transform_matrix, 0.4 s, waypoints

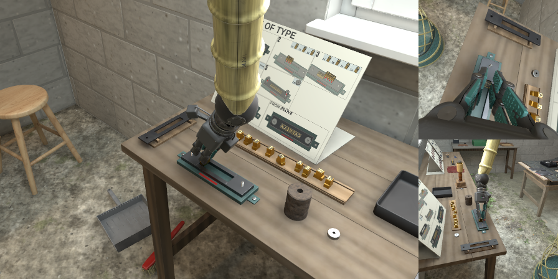R 706 -293 824, 14 49 -86, 99 -6 13, 15. Base. Camera 150 -764 1416, 62 50 -61, 63 -77 0
matrix: -0.012 0.990 0.138 0.706 0.870 -0.058 0.489 -0.293 0.493 0.126 -0.861 0.824; gripper: 0.015
base: 0.000 0.000 0.000

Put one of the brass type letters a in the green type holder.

matrix: 0.030 0.997 0.065 0.707 0.868 -0.058 0.493 -0.292 0.496 0.042 -0.867 0.816; gripper: 0.000
